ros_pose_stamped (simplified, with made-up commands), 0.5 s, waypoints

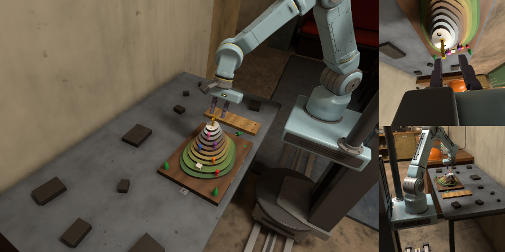R 410 442 982, 0 34 -94, -100 -1 -1, 30. Base. Camera 168 1048 1445, 37 -67 -64, -85 -52 5
pose: {position: {x: 0.4104, y: 0.4424, z: 0.9820}, orientation: {x: -0.702, y: 0.691, z: 0.119, w: 0.122}}
gripper: {position: 0.0300}
base: {forward: 0.0000, left: 0.0000, turn_left: 0.000}

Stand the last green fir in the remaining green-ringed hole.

pose: {position: {x: 0.3982, y: 0.4230, z: 0.9936}, orientation: {x: -0.821, y: 0.559, z: 0.093, w: 0.070}}
